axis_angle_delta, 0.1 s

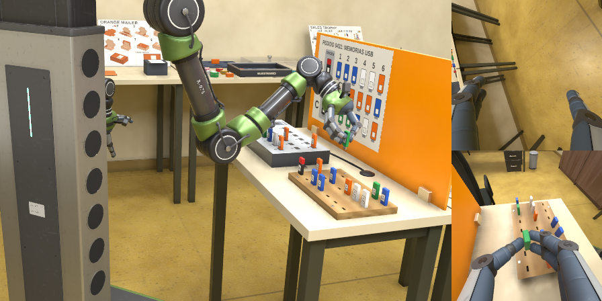R 303 -635 889, -68 -38 -62, -55 83 9, 5, tips 0 -11 144, 12 10 146, -12 11 146. L 510 221 700, 72 0 -69, -69 0 -72, 126, tips 0 75 145, 12 -74 147, -12 -74 147. Base. Camera -1029 -807 1263, 89 34 -31, 38 -93 5

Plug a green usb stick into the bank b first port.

right position: 3.2 3.6 2.0; rotation: 0.28 0.81 -0.52 0.2; gripper: 0.0; thumb: 0.0 0.7 -0.3; index: 0.0 -0.6 -0.2; middle: 0.0 -0.6 -0.2
base: 0.0 0.0 0.0
